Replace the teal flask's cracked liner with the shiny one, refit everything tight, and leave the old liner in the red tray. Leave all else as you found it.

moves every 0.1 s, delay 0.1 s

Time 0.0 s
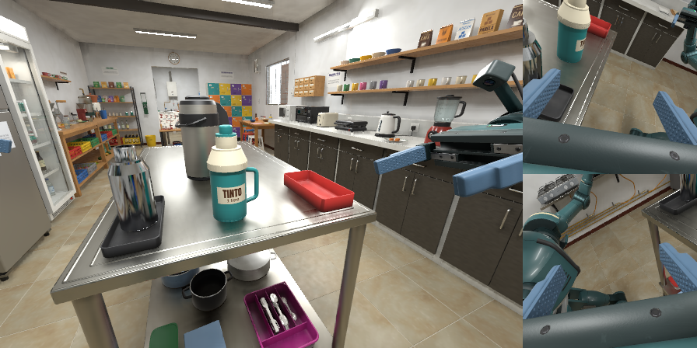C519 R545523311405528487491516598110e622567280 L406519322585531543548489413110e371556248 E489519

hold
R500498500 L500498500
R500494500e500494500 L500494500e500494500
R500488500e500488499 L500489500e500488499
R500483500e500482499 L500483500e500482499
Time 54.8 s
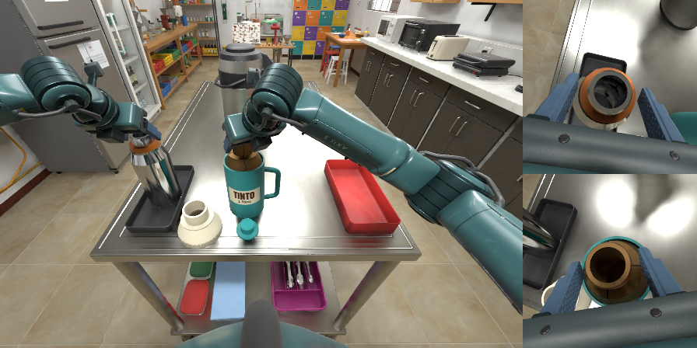C540 R489571358469576557588500547065e572561308 L428570364501576565600500499070e377532273 E500540

R500500500500500500473 L500500500500500500466
hold
hold
hold
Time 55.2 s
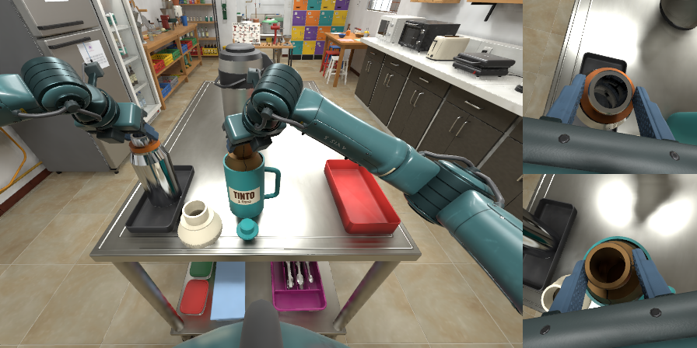C540 R489571358469576557588500547049e572561308 L428570364501576565600500499052e377532273 E500540

hold
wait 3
R501497500 L500497500
R501494500 L500494500
R500490500 L500490500
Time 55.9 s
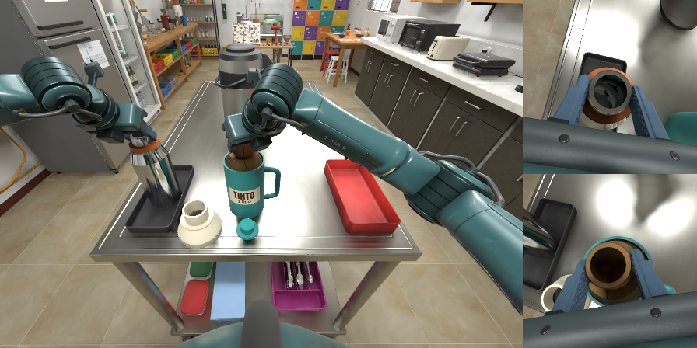C540 R489570358469576557588500547048e572561308 L428570364501577564600500499047e377532273 E500540

R499489499 L500488499
R500492499 L500491499
L500495500
R500498500 Le501496500
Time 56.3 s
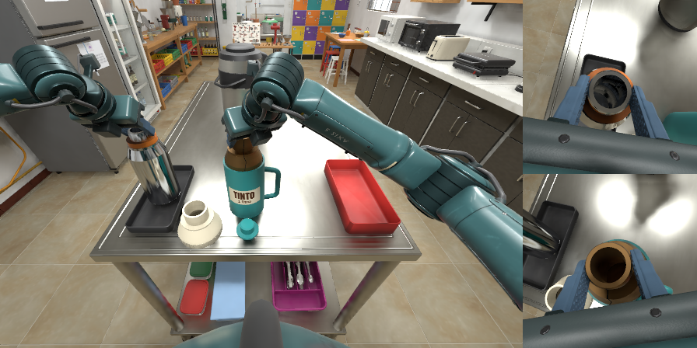C540 R489567358469577557588500547048e571559308 L427567364501577564600500499047e377531273 E500540

hold
hold
R500489499 L500493499
R500477499 L500485499
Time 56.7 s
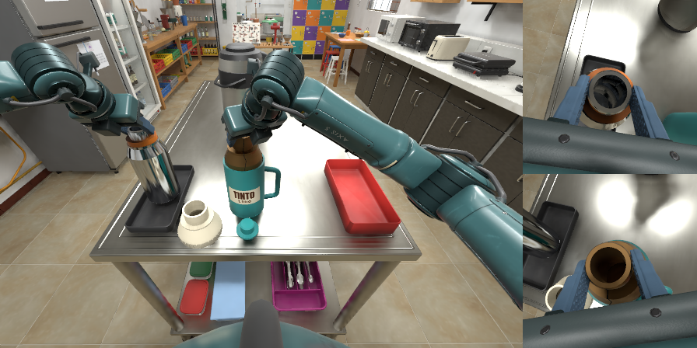C540 R489567358469576557588500547048e571558308 L427566364501576564600500499047e378530273 E500540

R500465500 L501475499
R501459500 L502469499
R501453500 L505466499501501500500
R500451500501500500500 L508466498501502500500
